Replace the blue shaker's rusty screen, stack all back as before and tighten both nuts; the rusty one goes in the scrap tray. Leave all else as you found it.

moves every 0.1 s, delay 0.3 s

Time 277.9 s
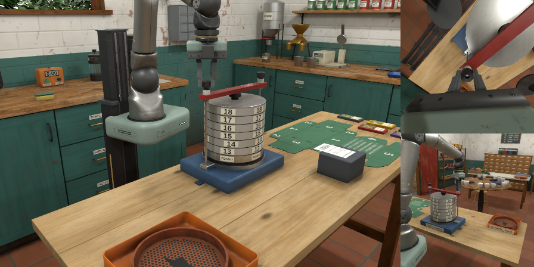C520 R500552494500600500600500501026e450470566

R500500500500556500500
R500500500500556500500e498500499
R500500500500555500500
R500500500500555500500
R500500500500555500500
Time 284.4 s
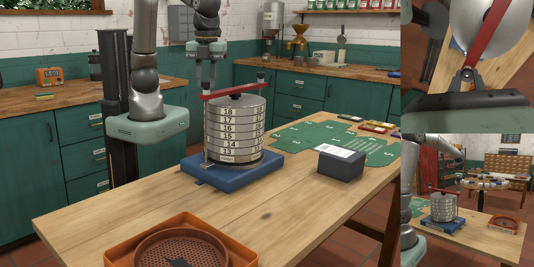C520 R500552494500600500592500461026e450470566

R500500500500555500500
R500500500500556500500
R500500500500556500500
R500500499500555500500
R500500499500555500500
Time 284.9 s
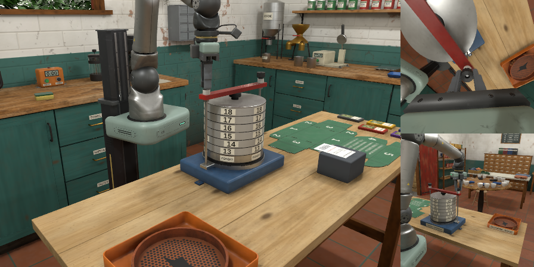C520 R500552494500600500512500401026e451470566

R500500499500555500500
R500500499500556500500
R500500499500556500500
R500500499500555501500
R500500499500556501500
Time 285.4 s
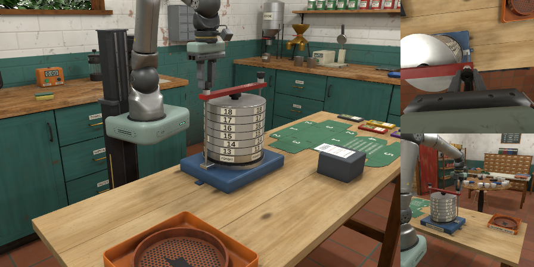C520 R500552494500600500420500441026e452470567

R500500499500556501500
R499500499500555501500
R499500499500555501500
R499500499500556501500
R499500499500556501500
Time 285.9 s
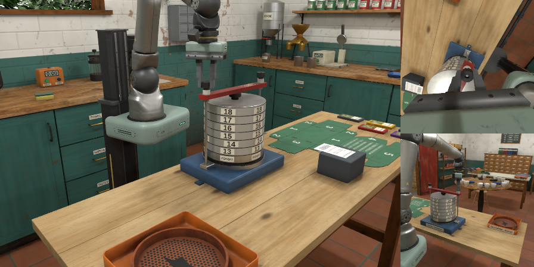C520 R500552494501600500409500542026e453470568

R499500499500555501500
R499500499500555500500
R499500500500556500500
R499500500500552500500
R499500500501532500500
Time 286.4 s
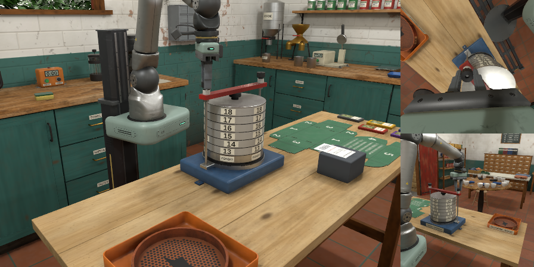C520 R500552494500600500491500600026e455470569

R499500500501511500500
hold
hold
R499500500500496500511
R499500500500489500500
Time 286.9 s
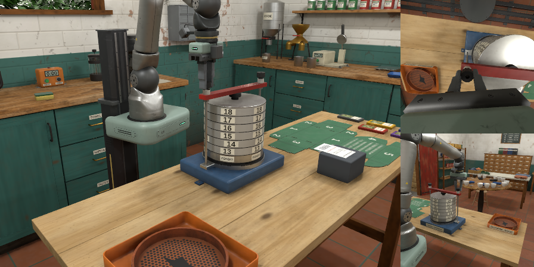C520 R500552494500600500558500581026e455470569

R500500500501470500500
R501500500501451500500
R500501500500443500500
R499500500500442500500e495500497
R500500500500441500500
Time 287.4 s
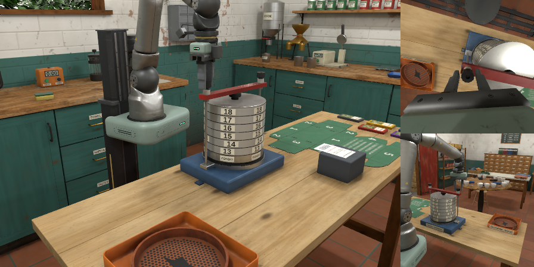C520 R500552494500600500539500592037e455470569

R500500500500441500500
R501500501500441500500
R500500500501442500500
R500500499501441500500
R500500500500441500500
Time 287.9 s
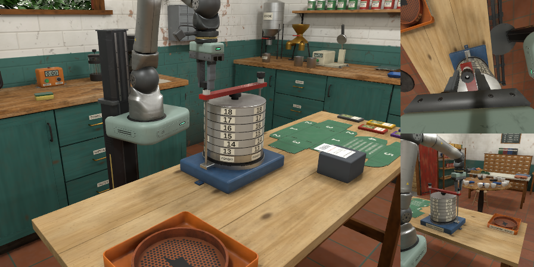C520 R500553494500600500435500576037e453470568

R500500500500442500500
R500500500500441500500
R500500500500441500500
R500500501500441500500
R500500500500441500500
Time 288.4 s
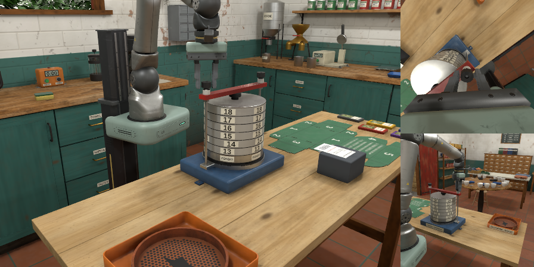C520 R500552494500600500403500475037e453470567

R500500499500442500500
R500500500500442500500
R500500500500441500500
R500500500500441500500
R500500500500441500500
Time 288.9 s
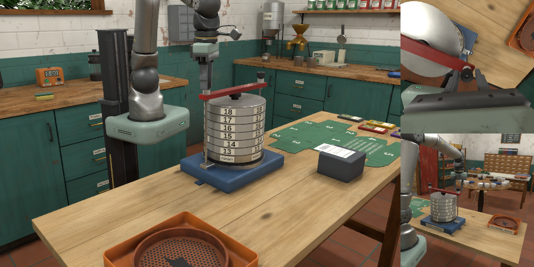C520 R500553494500600500480500402037e452470567

R500500500500441500500
R500500500500442500500
R500500500500442500500
R500500500500445500500
R500500500500462500500
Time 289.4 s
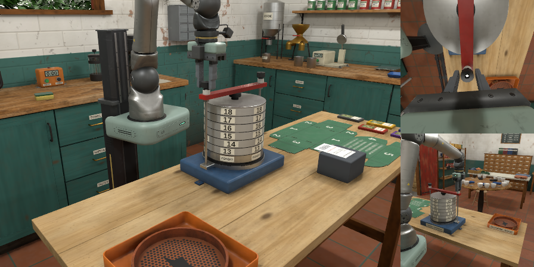C520 R500553494500600500580500440037e451470566

R500500500500482500463
hold
R499500500500499500500
hold
hold
